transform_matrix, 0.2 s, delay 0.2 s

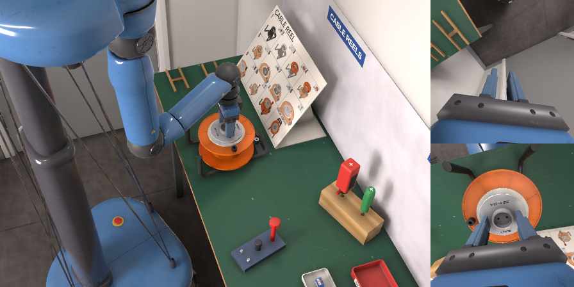R 397 -170 137, 0 1 -100, 34 94 1, 56. L 371 402 207, 13 8 -99, -53 85 0, 24. Base. Camera -368 -1112 1496, 39 51 -77, 80 -61 0
right matrix: -0.939 0.344 0.001 0.397 0.344 0.939 0.006 -0.170 0.001 0.006 -1.000 0.137; gripper: 0.056
left matrix: -0.838 -0.531 0.129 0.371 -0.524 0.847 0.083 0.402 -0.154 0.001 -0.988 0.207; gripper: 0.024
base: 0.000 0.000 0.000

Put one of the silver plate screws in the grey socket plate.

right matrix: -0.866 0.500 -0.002 0.401 0.500 0.866 -0.001 -0.216 0.001 -0.002 -1.000 0.186
